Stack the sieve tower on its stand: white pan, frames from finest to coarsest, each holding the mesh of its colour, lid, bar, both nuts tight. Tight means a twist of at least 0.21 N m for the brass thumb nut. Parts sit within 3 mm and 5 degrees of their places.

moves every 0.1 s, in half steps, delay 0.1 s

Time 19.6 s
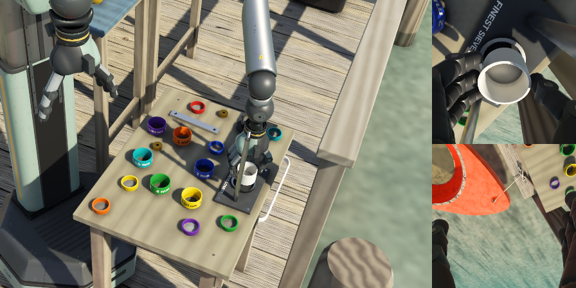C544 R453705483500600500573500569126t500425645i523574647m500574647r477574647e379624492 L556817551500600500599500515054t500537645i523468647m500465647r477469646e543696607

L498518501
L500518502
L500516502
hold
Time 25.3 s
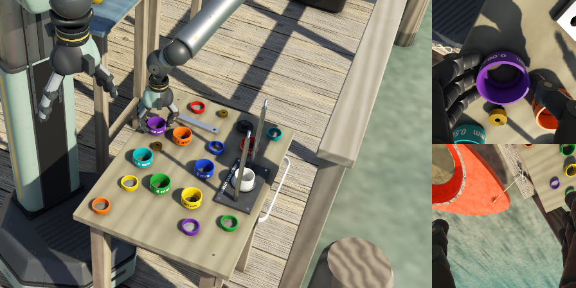C544 R453705483500600500573500569126t500425645i523574647m500574647r477574647e379623492 L489828603500600500599500514053t500535644i523468646m500464647r477468646e545713636

Lt500493499i500503500m500509499r500503500
L500486498t500496499i500501500m500508499r500501500
L502462490t500497500i500499500m500507499
L514444477500498500500t500498500r500499500
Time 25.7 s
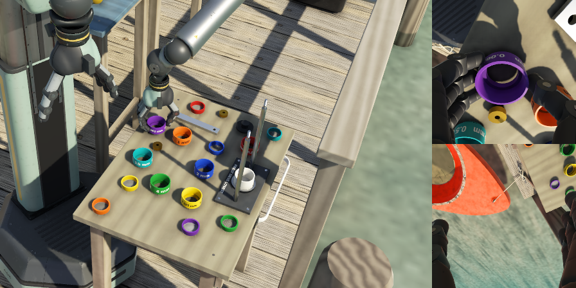C544 R453705483500600500573500569126t500425645i523574647m500574647r477574647e379623492 L489827603500600500599500514053t500534644i523471646m500463647r477469646e545713636

L530438460t500499500i500498500m500506499e517454479
L546446443t500499500m500505500e517450473
L562460430502502500500e512458474
L572476429t500499500i500499501e509464478
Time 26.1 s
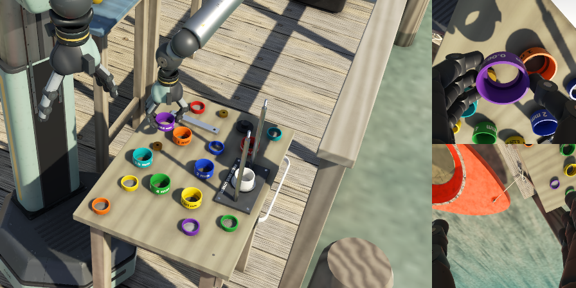C544 R453705483500600500573500569126t500425645i523574647m500574647r477574647e379623492 L497814593500600500599500514054t500536645i523469646m500464647r477469646e548704632

L576484430e506470477
L581488429e504474476
L580492431e500482473
L583494429498502500500e497486469
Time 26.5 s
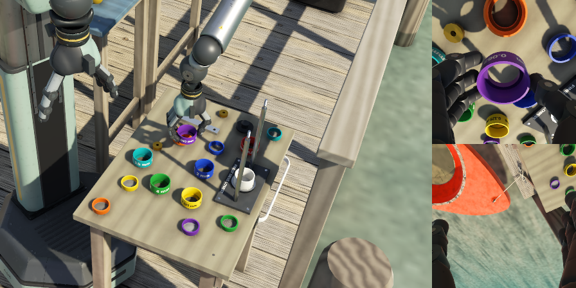C544 R453705483500600500573500569126t500425645i523574647m500574647r477574647e379623492 L515810576500600500599500514054t500537645i523468647m500464647r477469646e550697628

L584496433
L588496439
L591498454500498500500
L592500460
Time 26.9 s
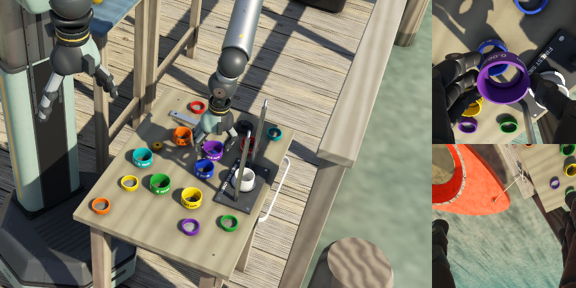C544 R453705483500600500573500569126t500425645i523574647m500574647r477574647e379623492 L533810562499600500599501513054t500537645i523468647m500465647r477469646e549695621

L594500460499498498500
L578498465499498498500
L561498469e485498457
L538498478
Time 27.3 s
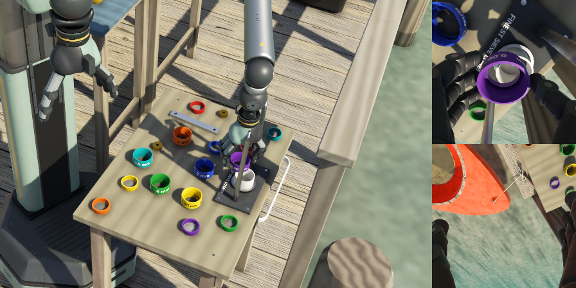C544 R453705483500600500573500569126t500425645i523574647m500574647r477574647e379623492 L552810553500600500599500514054t500537645i523468647m500465647r477469646e547695615

hold
hold
hold
L500498502
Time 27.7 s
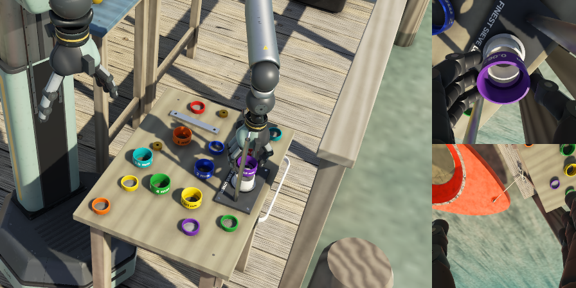C544 R453705483500600500573500569126t500425645i523574647m500574647r477574647e379623492 L556810550500600500599500514054t500537645i523468647m500465647r477469646e545694611

hold
hold
R498500501 L498498501
R498506501e506510499 Le499506496
R497512503e506518499 Le500508498
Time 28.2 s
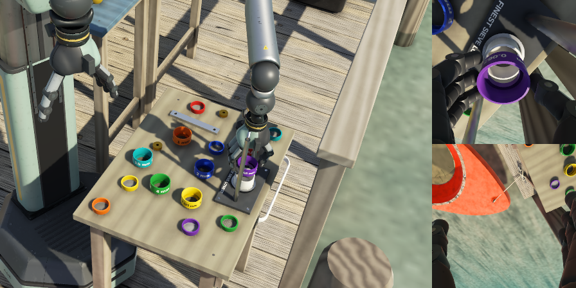C544 R453705483500600500573500569126t500425645i523574647m500574647r477574647e379623492 L556810550500600499599500514054t500537645i523468647m500465647r477469646e545694611

R499518504e506524499 L500496502e502510499
R500524502e508528500 Le504512501
R498532501e506532499 Le503516503
R498534501e506534499 Le503516503
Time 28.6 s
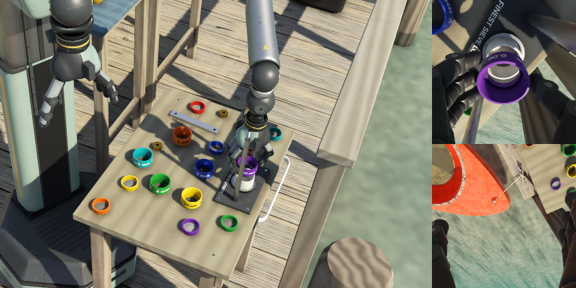C544 R453709483500600500573500569126t500425645i523574647m500574647r477574647e379628492 L556810550500600499599500514054t500537645i523468647m500465647r477469646e547696612

R498536501e506536499 Le503516503
R498538501e506540499 L498496501e503518503
R499536504e506540499 Le503520503
R499532504e506538501 Le504518501
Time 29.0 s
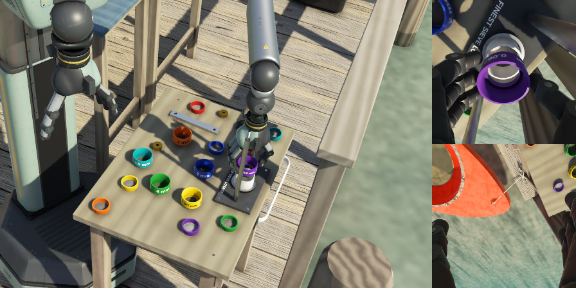C544 R453718483500600500573500569126t500425645i523574647m500574647r477574647e379636492 L556810550500600499599500514054t500537645i523468647m500465647r477469646e548699614

R498530501e506536501 L498498501e502518500
R498526501e506530501 L497500503e500516498
R500520502e506524499 L498500501501500502500e500514498
R500514502e506516499 Le499510496
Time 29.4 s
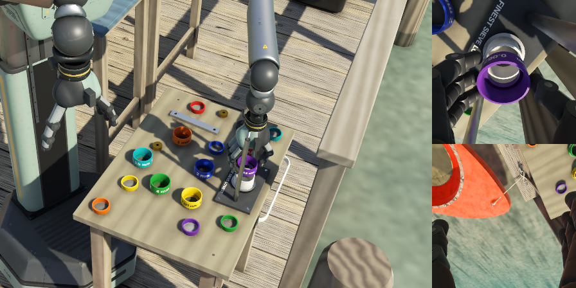C544 R453725483500600500573500569126t500425645i523574647m500574647r477574647e379644492 L556810550500600500599500514054t500537645i523468647m500465647r477469646e549703616

R498508501 L500498502500500500500
hold
hold
hold
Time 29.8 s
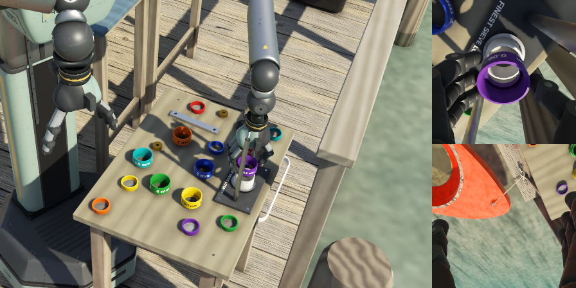C544 R453727483500600500573500569126t500425645i523574647m500574647r477574647e379646492 L556810550500600500599500514054t500537645i523468647m500465647r477469646e549704616

hold
L497512503
L497522503
L499522504
L500518502
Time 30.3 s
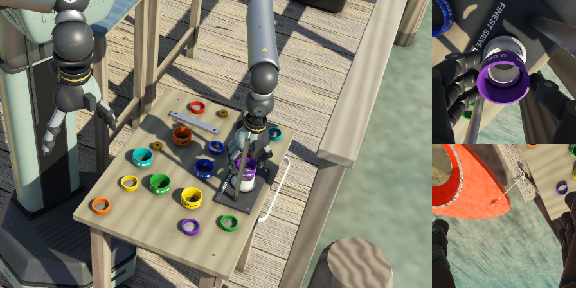C544 R453727483500600500573500569126t500425645i523574647m500574647r477574647e379646492 L555813551500600500599500514054t500537645i523468647m500465647r477469646e549705616

L500516502
L498514501
hold
hold
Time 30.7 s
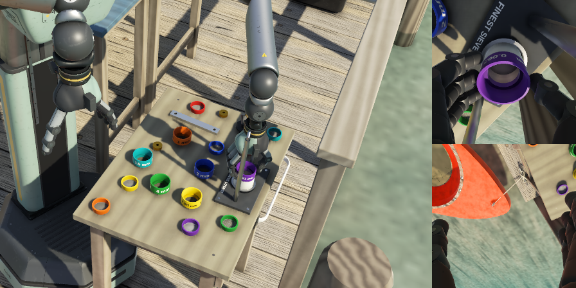C544 R453727483500600500573500569126t500425645i523574647m500574647r477574647e379646492 L556817551500600500599500514054t500537645i523468647m500465647r477469646e549708615

hold
Lm500503500
L500498502t500499500m500501500
Lt500501500m500499500
Li500499500r500499500
Lt500501500i500498500m500499500r500498500
Lt500502500m500499500
Lt500504500i500496500m500497500r500496500
L498494501t500507500i500491500m500494500r500491500
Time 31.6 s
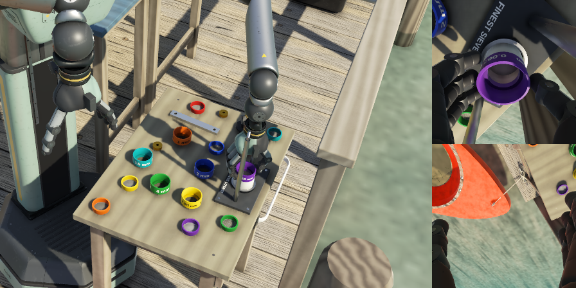C544 R453727483500600500573500569126t500425645i523574647m500574647r477574647e379646492 L556817551500600500599500514058t500538645i523467647m500463647r477467646e549708615

L498476501t500507500i500490500m500493500r500490501
L495458505t500504500m500496500
L478452513500498500500t500502500
L458458523500494500500
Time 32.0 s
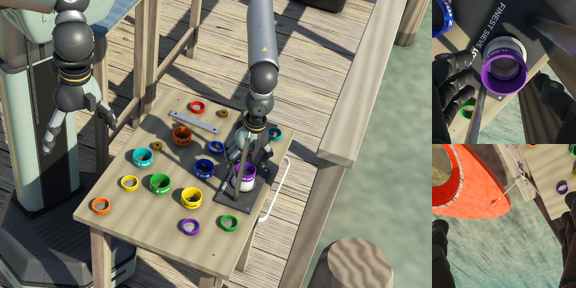C544 R453727483500600500573500569126t500425645i523574647m500574647r477574647e379646492 L555811551500600500599500514070t500544645i523457647m500457647r477457647e549705617

L437466522500494500500
L423480515500496500500
L418498491500502500500
L412516471500506500500e486512447
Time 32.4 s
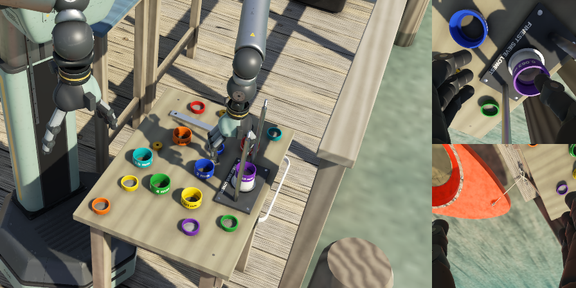C544 R453727483500600500573500569126t500425645i523574647m500574647r477574647e379646492 L543805555500600499598500518070t500545645i523457647m500457647r477457647e551702622

L415526451
L422526438500502500500
L435528427
L445528419500502500500
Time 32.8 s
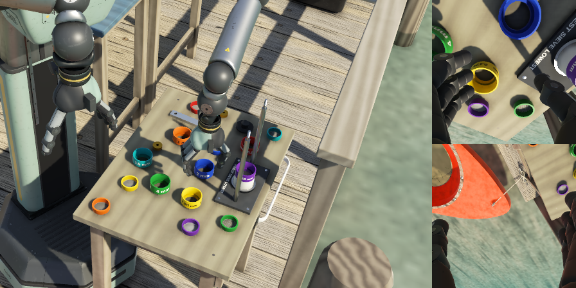C544 R453727483500600500573500569126t500425645i523574647m500574647r477574647e379646492 L523811543500600500599500515070t500545645i523456647m500457647r477457647e546706609

R499498504 L460526410
L477522406
L494520404
L506518407
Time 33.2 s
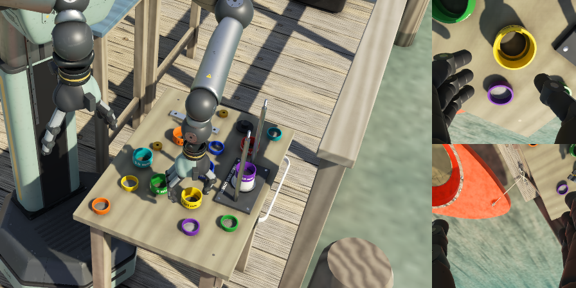C544 R453727483500600500573500569126t500425645i523574647m500574647r477574647e379646492 L515817523500600500599500514070t500545645i523456647m500457647r477457647e534712590

L514512425
L516506448
L512502476498500500500
hold
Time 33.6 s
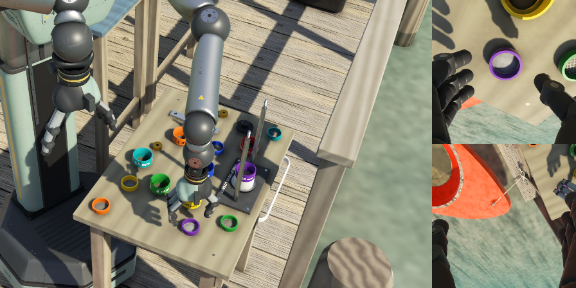C544 R453727482500600500573500569126t500425645i523574647m500574647r477574647e379646492 L517820508500600500599500514070t500545645i523456647m500457647r477457647e520715576

L501498504
hold
L500502502t500498500i500502500m500501500r500502500
L501520504t500495500i500505500m500505500r500505500
